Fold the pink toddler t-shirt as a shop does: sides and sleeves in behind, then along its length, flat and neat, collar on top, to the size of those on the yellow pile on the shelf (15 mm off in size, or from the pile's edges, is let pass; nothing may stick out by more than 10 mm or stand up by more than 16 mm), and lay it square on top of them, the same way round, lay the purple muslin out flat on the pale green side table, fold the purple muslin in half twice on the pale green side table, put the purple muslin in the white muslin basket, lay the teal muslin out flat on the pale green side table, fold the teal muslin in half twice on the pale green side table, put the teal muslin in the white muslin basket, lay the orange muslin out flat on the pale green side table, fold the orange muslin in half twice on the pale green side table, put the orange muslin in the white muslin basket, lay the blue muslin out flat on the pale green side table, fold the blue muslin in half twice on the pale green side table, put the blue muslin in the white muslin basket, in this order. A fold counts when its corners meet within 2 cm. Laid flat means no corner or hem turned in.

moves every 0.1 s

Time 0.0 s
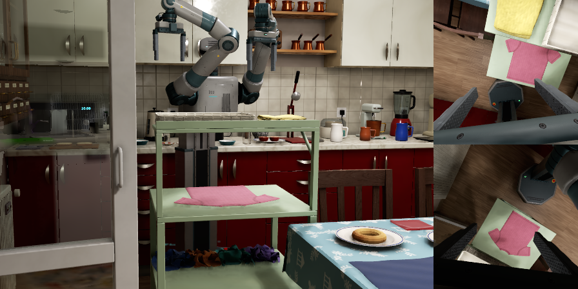C507 R444470836500600500583500556128e514444860 L552482824500600500417500444128e566433906

R500499502 L500499502
B500499495
B499497483
B498494466
B497492451
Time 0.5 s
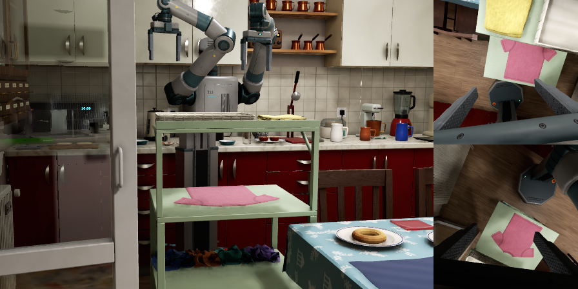C507 R436470839499600500586501550128e508444858 L543482820500600500414500450128e563433902

B496490439
B495489432
B495488429
B495488431
B496490439
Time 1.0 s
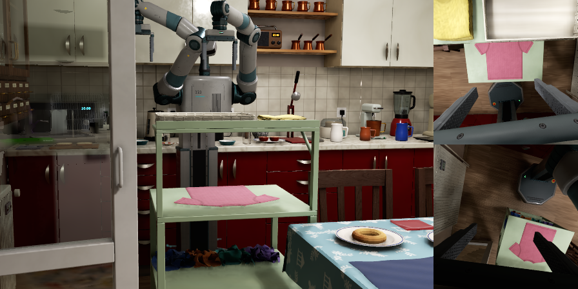C507 R400470854500600500596500528128e477444855 L499482809500600500404500472128e540433885

B497492451
B498495466
B499497483
hold
hold
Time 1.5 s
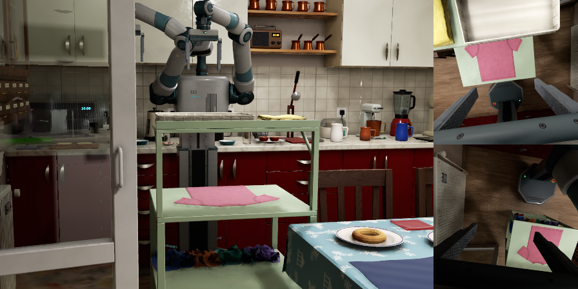C507 R390470861500600500598500520128e464444856 L486482808500600500402500480128e530433879

hold
hold
hold
hold
hold
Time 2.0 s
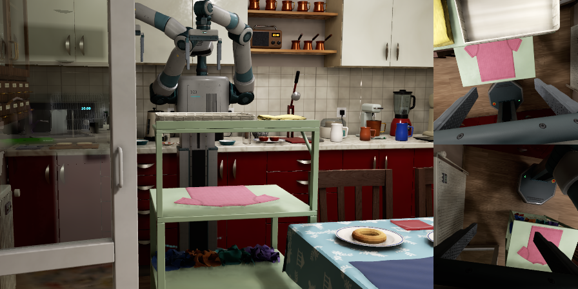C507 R390470861500600500598500520128e464444856 L485482808500600500402500480128e530433879

hold
L522503501498500500500
L541507499496500499500
L558509499494500499500
L565510498493500499500
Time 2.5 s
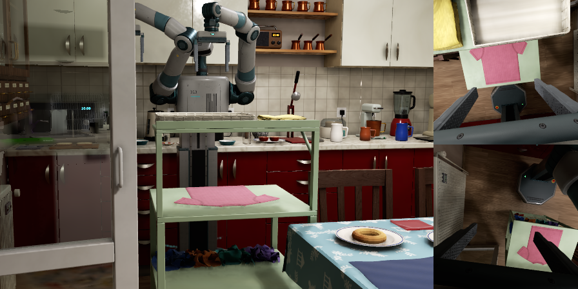C507 R390470861500600500598500520128e464444856 L497484807501600496402500480128e539430881

L566511498493500499500e561496511
L565511498493500499500e558499512
L564511498494500499500e555501513
L564511498494500498500e555506512
L564511498494500498500e556510510
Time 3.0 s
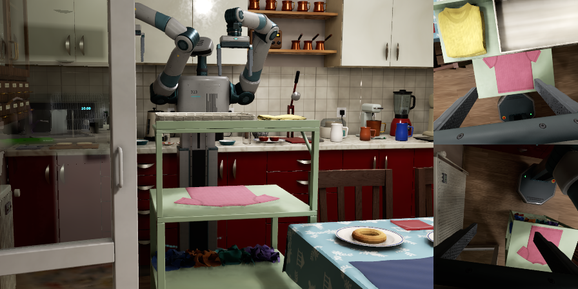C507 R390470861500600500598500520128e464444856 L524489806503599487402500480128e563428888

L564511498493500498500e555512511
L565511497493500499500e550511514
L564511497493500499500e551516514
L564511498494500498500e551521512
L560511498494500498500e547521511
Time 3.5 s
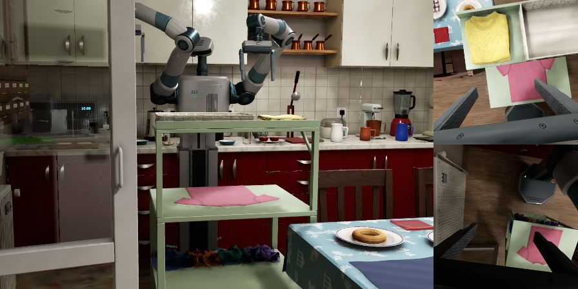C507 R391470861500600500598500520128e464444856 L550494804504597477402500480128e585433894

L544508499
L524504500
hold
hold
hold
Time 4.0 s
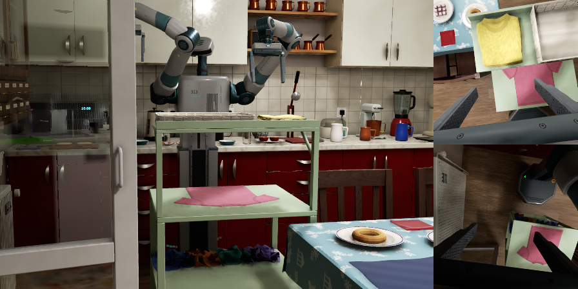C507 R391470861500600500598500520128e464444856 L558495804505597475402500480128e594437896

hold
hold
hold
L499498502
hold
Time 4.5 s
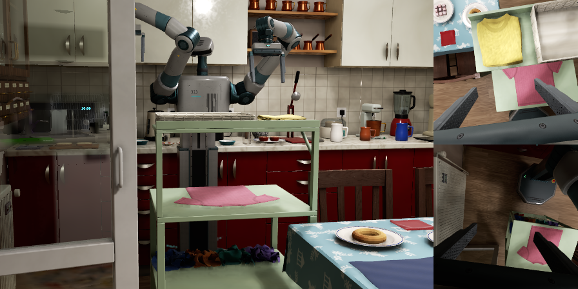C507 R391470861500600500598500520128e464444856 L558495804505597475402500480128e594437896

hold
hold
L499499502
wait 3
R498500503
R497501506501501500500
R496502510502501501500e497507492
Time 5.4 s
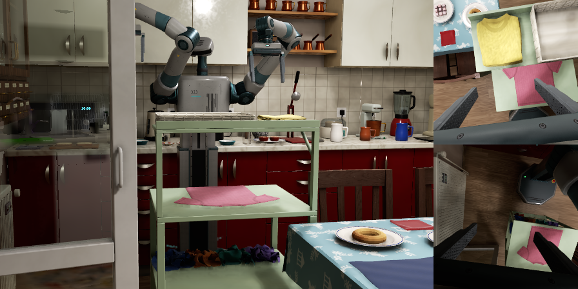C507 R390470861500600500598500520128e464444856 L558495804505597475402500480128e594437897

R495502514504502501500e495511488
R495503517505503502500e494514485
R495504521506504502500e492516483
R495504525507504502500e491518481
R496505529509505502500e489521479
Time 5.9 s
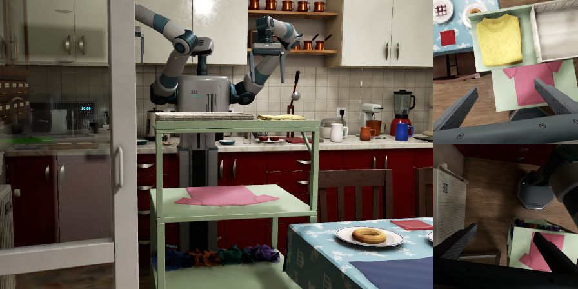C507 R389472868497600507599501516128e461448851 L558495804505597475402500480128e594437897

R498504532510505502500e487524477
R501504535511506502500e486529474
R505503537512506503500e484532473
R510503538513507503500e483537471
R515503538513507502500e481539471
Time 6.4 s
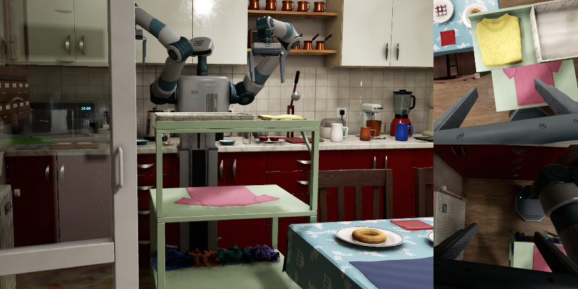C507 R390474881495598521600504508128e455458842 L558495804505597475402500480128e593437897

R521503537514508502500e479543471
R527504536514508502500e478548471
R534505533514509502500e476552472
R540507529514509502500e474556473
R546510525513509502500e473559475
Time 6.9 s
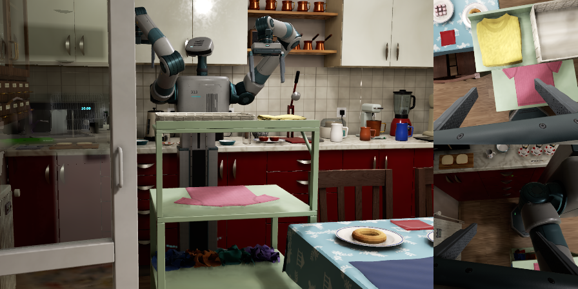C507 R401475895494592539600507498128e447475831 L558495804505597475402500480128e594437897

R550514520513509502500e472561478
R554519515512508501500e471563481
R557524511511508501500e469564484
R561530507510508501500e468564488
R565534503509507500500e469562491
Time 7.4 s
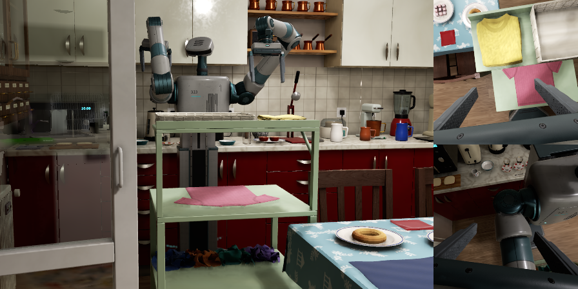C507 R423483900496584554599512489128e436499824 L558495804505597475402500480128e594437897

R569539499507507498500e469558495
R574542495504507496500e473549498
R577546490500508494500e474539500
R578549485496508492500e477531501
R576552480492507491500e480525501
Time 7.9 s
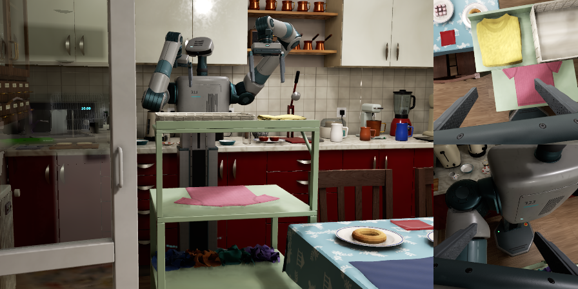C507 R452500898504581558598510481128e426517823 L558495804505597475402500480128e593437897

R572554474489506490500e483519502
R566557469486505491500e483518501
R559560465484503491500e484516502
R551562461482502492500e483515502
R543563459481500494500e483514502
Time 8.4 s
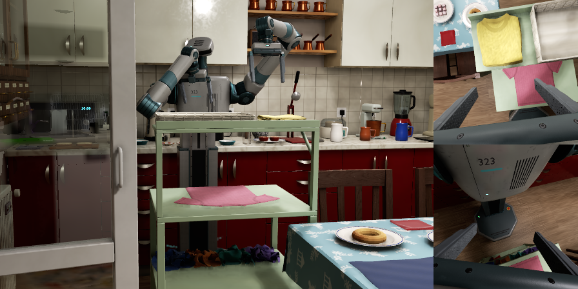C507 R479523886515589543597495476128e420524823 L558495804505597475402500480128e594437897

R536564458480498495500e483514502
R529564457480497497500e485512503
R522563457479495498500e486513503
R515561457479494499500e484513503
R509558459479492500500e485511503
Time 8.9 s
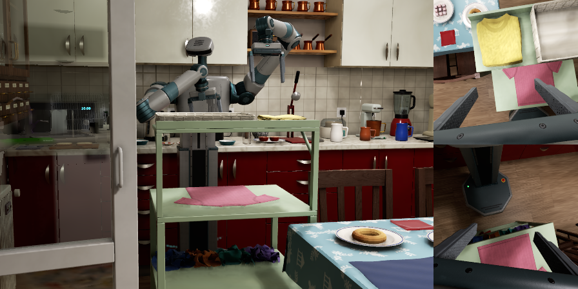C507 R490549868516597519598487483128e415529824 L558495804505597475402500480128e594437897

R505555461480491501500e485511503
R501551463481491503500e488510503
R498547466482490503500e487509503
R495542469483490504500
R493538472485490504500
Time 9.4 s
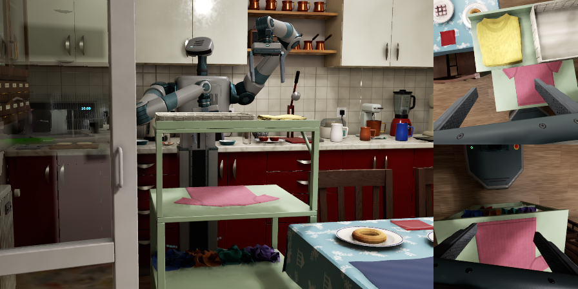C507 R491571854512599497599488500128e410533825 L558495804505597475402500480128e593437897

R492534475486491504500
R492530478487491504500e491507503
R492526481489492504500
R492522484490492504500
R493518487492493504500
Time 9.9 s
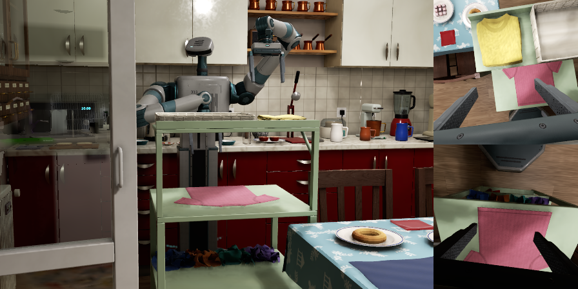C507 R488583844507598481599495514128e407536827 L558495804505597475402500480128e594437897

R494515490493494503500
R495511493495496502500
R496507495497497501500
R498504498
R499501499
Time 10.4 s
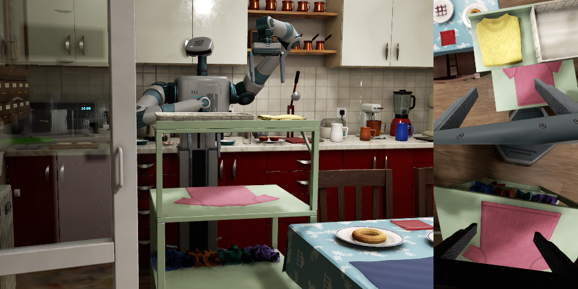C507 R486588841506597475598499520128e405537827 L558495804505597475402500480128e594437897

hold
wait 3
R499499502
R499498502
hold
hold
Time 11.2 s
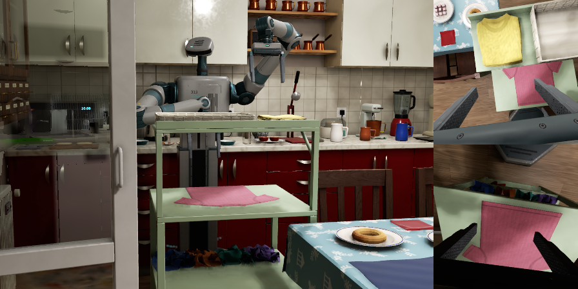C507 R486588841506597475598500520128e405537827 L558495804505597475402500480128e594437897

hold
R507502503499500500460e508492497 L499515507498500500460
R514505506499500500460e518486495 L499532512497500500460
R521508507499500501460e524480492 L499546516497499500460
R524509508500500501460e526480493 L499551518497499500460e522517503
R524509508500500500460e526487495 L498552518497500500460e524522499
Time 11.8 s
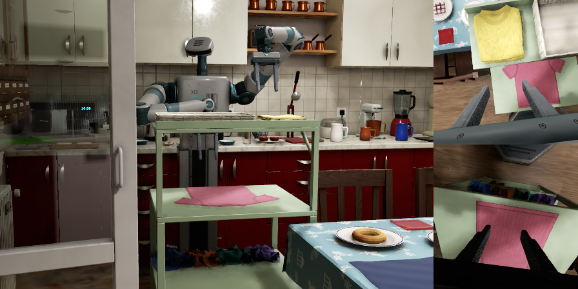C507 R492590843505597474598501520053e412532825 L558507808506596472402500479059e599439899

R523508508500500500475 L497552518497500500469e523523498
R523508508 L497551517497500499500
R523508507 L497551518497500499500e519524496
R523509507 L497551518497500499500e520529493
R523509507 L497552517497500500500e519529492
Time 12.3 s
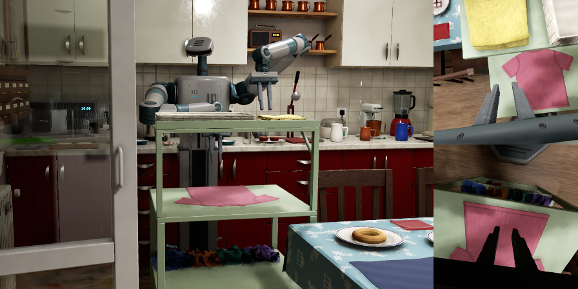C507 R501594845504597474598501520028e423532825 L557529814507594468402500479028e608448899

R523510507 L499555508e512528486
R522511507 L500559500e510535479
R521512506 L501562492e509543473
R521512505 L500563489
R522512505 L501563488
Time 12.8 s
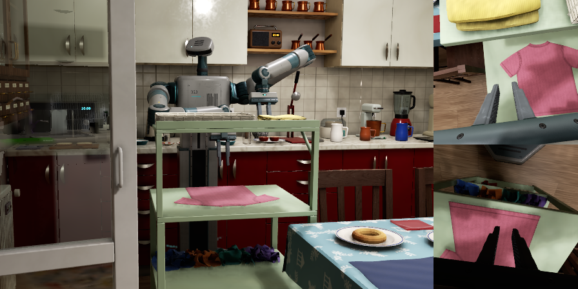C507 R511599847504597474598501520028e433535826 L558553814507594467402500479028e612462891

R522512506 L501563489
R522511507 L501563489e502548475
R521511506 L501563489e503552477
R521512505 L501563488e501552478
R521512505 L502563488e497547479
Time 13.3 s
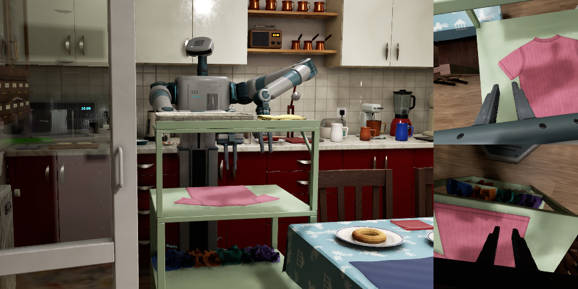C507 R520604849504597474598501520028e442539828 L559579809507594467402500479028e613480882

R522512506 L501563488e493542479
R521512506 L501562487e490542479
R520514506 L503556481e490542481
R517516504 L505549473e491547484
R516517504 L506544466e489547484
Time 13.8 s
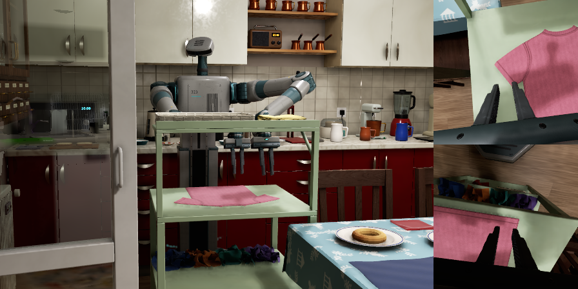C507 R528609851504597474598501520028e450542831 L560603802507594467402500479028e610497874

R514517504 L506540466e486542484
R510512503 L505528475e488528488
Le492515493
hold
hold
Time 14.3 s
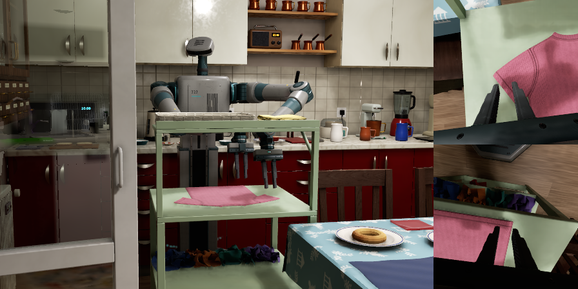C507 R532614852504597474598501520028e453545833 L562614793507594467402500479028e606507870

hold
hold
L499499500
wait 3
R497513494495500498500 L496513495
R495524488492500497500 L494525489500501499500
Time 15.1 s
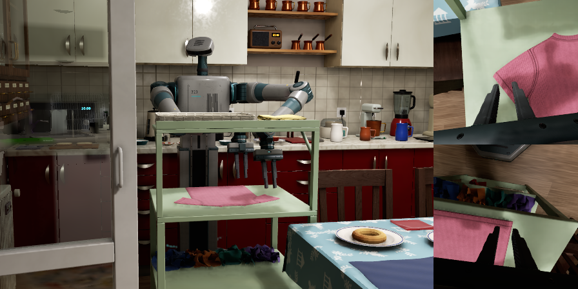C507 R532615851505596473598500520028e453545833 L562614792507594466402500479028e606508870

R495525488492500497500 L493526489
hold
L498504498
R499500501499500500500
hold
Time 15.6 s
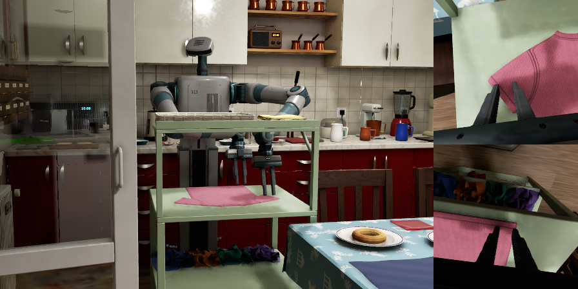C507 R531621848507594467598500520028e451548834 L561621789507594466402500480028e602513867

hold
R498500500
R498501500 L499500500
R499502499 L499501500
R499503499 L499502500
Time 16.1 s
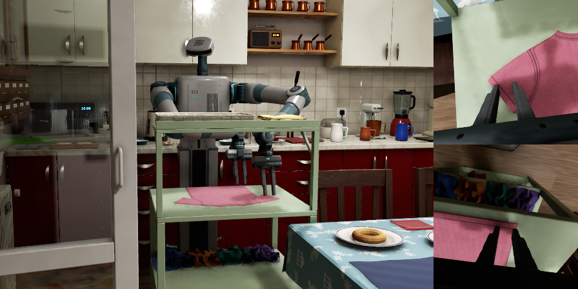C507 R531622848507594467598500520028e451548834 L561622789507594466402500480028e602513867

R500503499 L499502500
R499503500 L499502500
R499503500 L499502500
R499503499 L499502500
R500503499 L499502499
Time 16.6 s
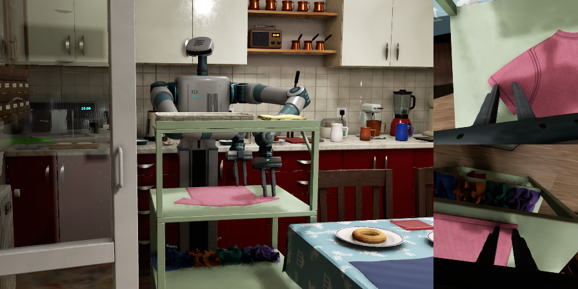C507 R531623848507594467598500520028e451549834 L561623789507594466402500480028e602514867

R500503499 L500502499
hold
R499502500
hold
hold
L499501500
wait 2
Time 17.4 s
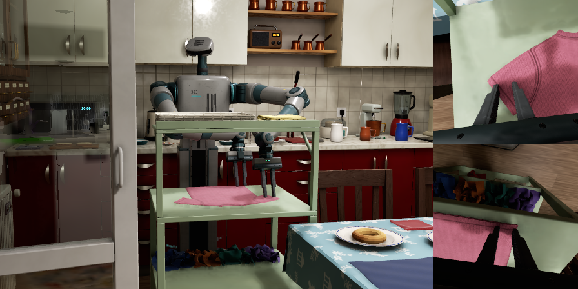C507 R532624847507594467598500520028e451549834 L561624788507594466402500480028e601514866

hold
hold
L499502500
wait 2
R499502500500500500492 L500502501500500500492
hold
R499502500500500500492 L500502501500500500492
hold
